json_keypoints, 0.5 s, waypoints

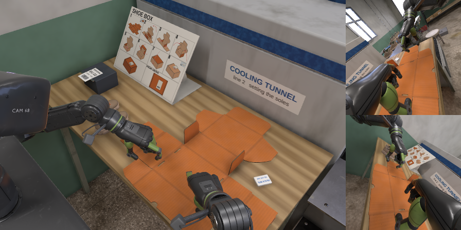R 388 -89 80, 12 23 -97, 49 83 26, 38, tips 15 10 113, 15 83 115, 6 44 75, -10 40 67, -21 39 60. L 388 109 76, 12 -23 -97, -48 84 -26, 38, tips 16 -11 114, 15 -83 115, 6 -44 75, -10 -40 67, -21 -39 60. Base. Camera 49 -343 770, 53 52 -67, 70 -71 0
{"right": {"points": [372.9, -116.5, 195.9, 373.4, -113.1, 72.5, 401.7, -64.7, 87.7], "thumb": [15.2, 10.4, 113.5], "index": [15.2, 83.2, 114.6], "middle": [6.0, 43.8, 74.5], "ring": [-10.0, 40.1, 66.6], "little": [-21.0, 39.1, 59.7]}, "left": {"points": [373.7, 136.5, 191.8, 374.3, 133.1, 68.4, 402.2, 84.6, 83.6], "thumb": [15.5, -10.6, 114.0], "index": [15.2, -83.5, 114.7], "middle": [6.2, -43.7, 74.6], "ring": [-10.0, -40.3, 66.5], "little": [-21.0, -38.9, 59.8]}, "base": [0.0, 0.0, 0.000]}

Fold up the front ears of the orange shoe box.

{"right": {"points": [371.9, -157.5, 171.2, 372.4, -154.3, 47.7, 400.7, -105.8, 62.8], "thumb": [15.9, 10.7, 113.6], "index": [14.4, 83.4, 114.9], "middle": [5.8, 43.3, 75.1], "ring": [-10.1, 40.3, 66.4], "little": [-20.7, 38.5, 59.9]}, "left": {"points": [373.1, 176.5, 167.2, 373.8, 173.1, 43.8, 401.6, 124.7, 58.8], "thumb": [15.9, -11.3, 113.8], "index": [14.5, -82.8, 114.9], "middle": [5.7, -43.2, 75.0], "ring": [-10.1, -40.5, 66.4], "little": [-21.3, -39.0, 60.6]}, "base": [0.1, 0.1, 0.000]}
